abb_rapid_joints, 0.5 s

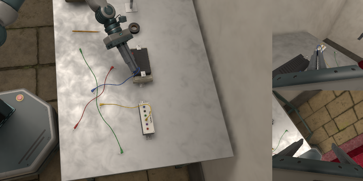R joints 105 17 -90 71 -78 99 -125, 694 -76 213, 0 0 -100, 0 -100 0, 128. L joints 48 104 -70 119 9 8 -75, 550 499 137, 84 -40 -36, -22 -86 46, 6. Torso joints 592. Camera 748 30 1179, -12 35 -93, 85 53 8
T_ROB_R: MoveAbsJ [105.0,16.9,-90.0,71.2,-77.7,98.7,-124.6], vmax, fine, tool0;
T_ROB_R: g_MoveTo 128.0;
T_ROB_L: MoveAbsJ [48.1,103.8,-69.8,119.1,9.3,7.8,-75.1], vmax, fine, tool0;
T_ROB_L: g_MoveTo 5.8;
Set_torso [591.5];

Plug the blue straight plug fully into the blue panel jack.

T_ROB_L: MoveAbsJ [66.5,88.9,-81.4,132.8,10.9,-42.2,-62.8], vmax, fine, tool0;
T_ROB_L: g_MoveTo 0.0;
